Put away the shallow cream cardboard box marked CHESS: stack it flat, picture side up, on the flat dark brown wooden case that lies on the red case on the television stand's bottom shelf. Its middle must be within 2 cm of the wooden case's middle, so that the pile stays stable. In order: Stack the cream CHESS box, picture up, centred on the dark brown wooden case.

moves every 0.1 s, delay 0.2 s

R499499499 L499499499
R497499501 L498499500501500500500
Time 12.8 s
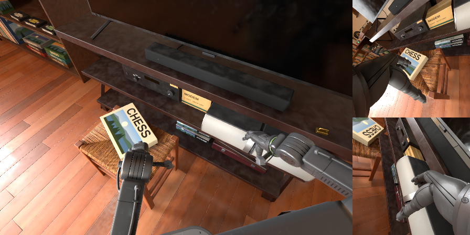C553 R569653329500600500477500597081t513490603i518589604m503590605r489590602l476588586e616590247 L473651318500600500523500403081t513510603i518411604m503410605r489410602l476412586e462627225

R493498503501499500500 L495499502501499500500e492501503
R484497508503498501500 L491498505503498501500e484503505
R474496514505497501500 L486497508504498501500e475504508
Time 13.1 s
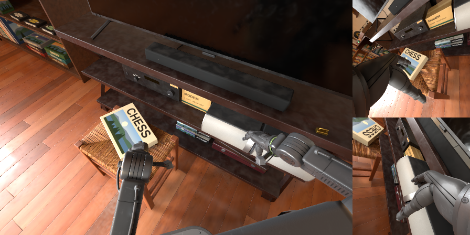C553 R569653329500600500476500597081t513490603i518589604m503590605r489590602l476588586e616590248 L473651318500600500523500403081t513510603i518411604m503410605r489410602l476412586e461627225

R462494521507496502500 L481496511506497502500e469504510
R452493527509494503500 L475495515507496502500e470502510
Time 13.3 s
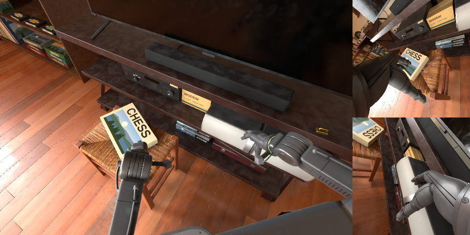C553 R566653331500600501475499597081t513490603i518589604m503590605r489590602l476588586e614593249 L472651319499600501524502403081t513510603i518411604m503410605r489410602l476412586e458628226

R445492532509493503500 L470495518508494502500e475501509
R441491534509493503500 L465494521509494502500
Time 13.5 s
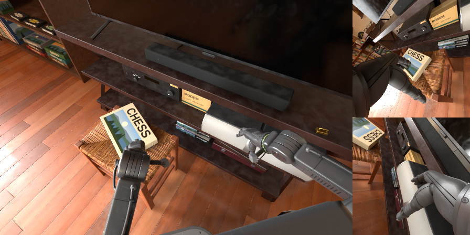C553 R560652334499600505473495596081t513490603i518589604m503590605r489590602l476588586e611598252 L469650321498600505526505404081t513510603i518411604m503410605r489410602l476412586e453629228

R440491535508493503500 L462493523508493502500
R439491535507493503500 L460492524507493502500
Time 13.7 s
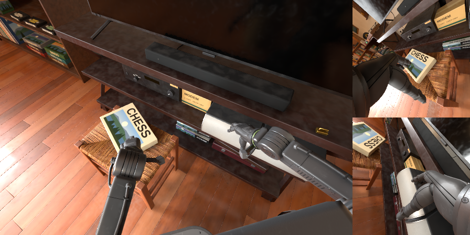C553 R551651340497599510470490595081t513490603i518589604m503590605r489590602l476588586e606604257 L464649324497600509529509405081t513510603i518411604m503410605r489410602l476412586e449629229

R439491535505492502500 L459492525506493502500
R439491536504492501500 L459493526504493502500
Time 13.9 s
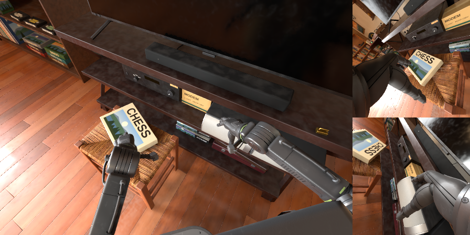C553 R542650346495599514466485593081t513490603i518589604m503590605r489590602l476588586e599609262 L458648328495599513532514406081t513510603i518411604m503410605r489410602l476412586e447628231

R439490536502492501500 L459492526503493501500
R439490536501493501500 L459492526501492500500
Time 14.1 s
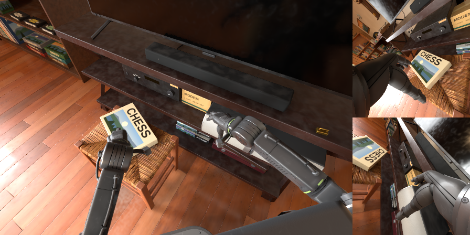C553 R532649352493598516463483591081t513490603i518589604m503590605r489590602l476588586e592612269 L451647333494599516536517408081t513510603i518411604m503410605r489410602l476412586e445628234

R438490536499493500500 L458492526499492499500
R439491536498493499500 L458492527497492499500
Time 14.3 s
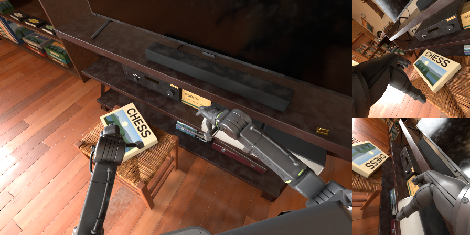C553 R522647358492598517459482589081t513490603i518589604m503590605r489590602l476588586e584614276 L445646337492598517539518410081t513510603i518411604m503410605r489410602l476412586e443627238

R438491536497492498500 L459492527496493498500
R439491536495492497500 L459492527494493497500
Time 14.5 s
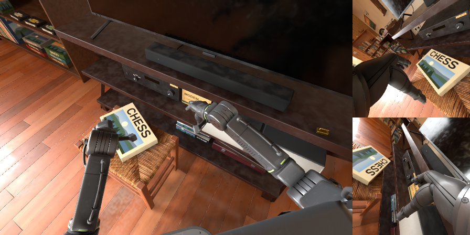C553 R513646364492598516455482588081t513490603i518589604m503590605r489590602l476588586e576615284 L438645341492598516543517412081t513510603i518411604m503410605r489410602l476412586e441626243

R439490536494492496500 L462492525493493496500
R439490536493493495500 L465492523493494495500
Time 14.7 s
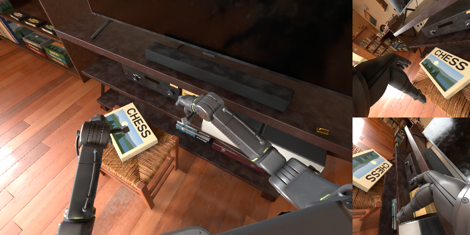C553 R503645370492599513451485586081t513490603i518589604m503590605r489590602l476588586e567613292 L431644346493599513547515413081t513510603i518411604m503410605r489410602l476412586e439624249

R443491534493494495500 L470493519494495495500
R449492530493494496500 L474494516495496496500
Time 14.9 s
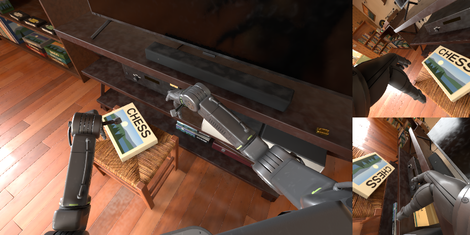C553 R493643376494599510447489584081t513490603i518589604m503590605r489590602l476588586e556609299 L425643350495600508551510414081t513510603i518411604m503410605r489410602l476412586e437621255

R461493523494495497500 L480495512495496497500
R472495515496497498500 L485496509
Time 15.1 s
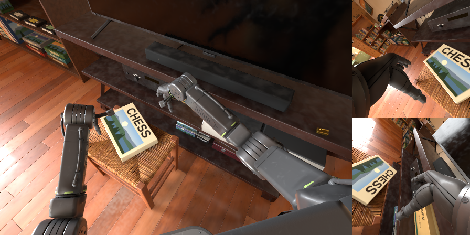C553 R484642381497600505444494583081t513490603i518589604m503590605r489590602l476588586e546603305 L421642353498600504553505416081t513510603i518411604m503410605r489410602l476412586e435619259

R484497508498498498500 L491496506498498499500
R492498503
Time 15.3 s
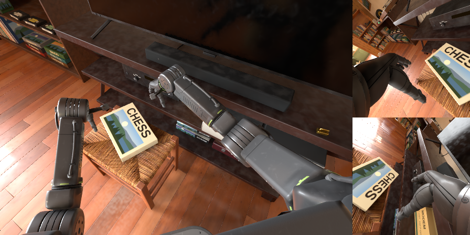C553 R478641385499600501442498581081t513490603i518589604m503590605r489590602l476588586e539598309 L417641355500600501555501417081t513510603i518411604m503410605r489410602l476412586e434617262

hold
hold
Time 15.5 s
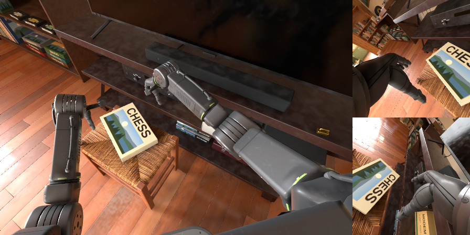C553 R475641386500600500441500581081t513490603i518589604m503590605r489590602l476588586e536596310 L416641356500600500556500417081t513510603i518411604m503410605r489410602l476412586e434616263

hold
hold
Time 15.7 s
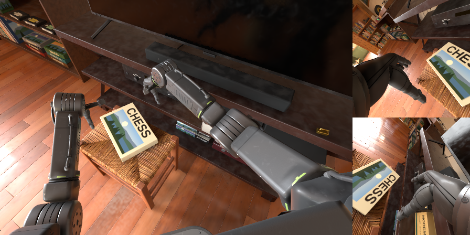C553 R475641387501600500441500580081t513490603i518589604m503590605r489590602l476588586e536595310 L415641356500600500556500417081t513510603i518411604m503410605r489410602l476412586e434616264

hold
R501499498
hold
L501499498
hold
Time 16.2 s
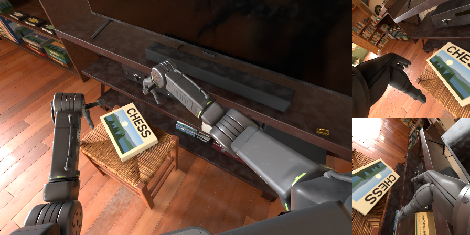C553 R475641386500600500441500580081t513490603i518589604m503590605r489590602l476588586e536596310 L415641356500600500556500417081t513510603i518411604m503410605r489410602l476412586e434616264

R501499499
hold
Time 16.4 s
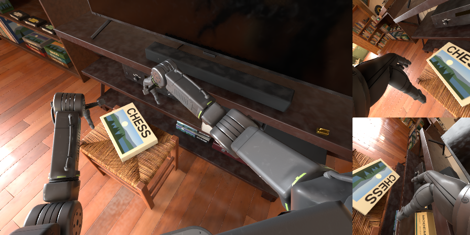C553 R475641386500600500441500580081t513490603i518589604m503590605r489590602l476588586e536596310 L416641356500600500556500417081t513510603i518411604m503410605r489410602l476412586e434616263

hold
L500500500
R501502499e499502501 L500502500e497502502
R501507499e499507501 L500507500e497507502
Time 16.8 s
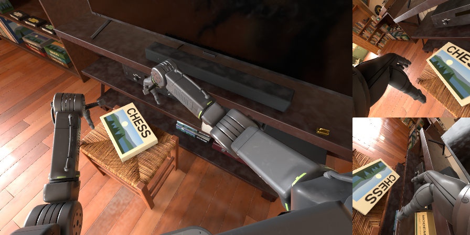C553 R475641386500600500441500580081t513490603i518589604m503590605r489590602l476588586e536596310 L416641356500600500556500417081t513510603i518411604m503410605r489410602l476412586e434616263

R501514499e499514501 L500514499e498514501
R500520499e499520500 L500521499e499520501
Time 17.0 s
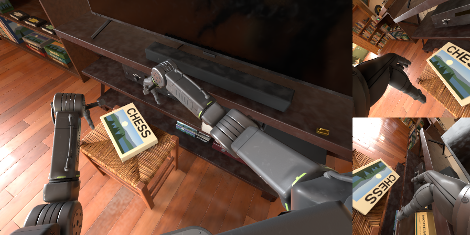C553 R475641386500600500441500580081t513490603i518589604m503590605r489590602l476588586e536596310 L416641356500600500556500417081t513510603i518411604m503410605r489410602l476412586e433617263

R500526499e498524500 L500527499e500525501
R500532499e497527500 L501532499e500527500
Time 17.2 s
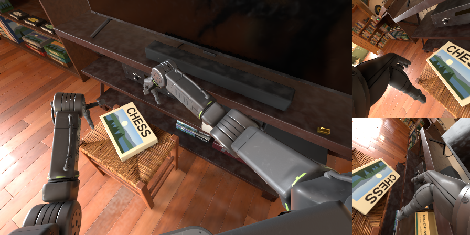C553 R475641386500600500441500580081t513490603i518589604m503590605r489590602l476588586e536597310 L416641356500600500556500417081t513510603i518411604m503410605r489410602l476412586e433617263

R500533499e497528499 L501533499e500528500
R501531499e498528500 L501531499e500528501
